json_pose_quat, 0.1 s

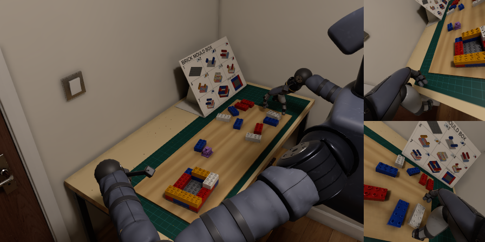R 505 -500 55, -1 0 -100, 100 -7 -1, 81, tips 15 -1 124, 23 94 125, 7 95 125, -10 40 66, -22 39 60. L 560 341 106, 0 0 -100, -76 65 0, 42, tips 15 -18 124, 23 -75 125, 7 -75 125, -10 -40 66, -21 -39 60. Camera -77 727 852, 58 -60 -55, -73 -68 -4
{"right": {"position": [0.505, -0.500, 0.055], "rotation": [0.002, -0.732, -0.681, 0.001], "gripper": 0.081, "thumb": [0.015, -0.001, 0.124], "index": [0.023, 0.094, 0.125], "middle": [0.007, 0.095, 0.125], "ring": [-0.010, 0.040, 0.066], "little": [-0.022, 0.039, 0.060]}, "left": {"position": [0.560, 0.341, 0.106], "rotation": [0.001, -0.420, 0.908, -0.001], "gripper": 0.042, "thumb": [0.015, -0.018, 0.124], "index": [0.023, -0.075, 0.125], "middle": [0.007, -0.075, 0.125], "ring": [-0.010, -0.040, 0.066], "little": [-0.021, -0.039, 0.060]}}

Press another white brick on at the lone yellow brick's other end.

{"right": {"position": [0.505, -0.501, 0.053], "rotation": [-0.001, -0.732, -0.681, 0.002], "index": [0.024, 0.095, 0.125], "little": [-0.021, 0.039, 0.059]}, "left": {"position": [0.560, 0.342, 0.106], "middle": [0.007, -0.076, 0.124], "ring": [-0.010, -0.040, 0.065]}}
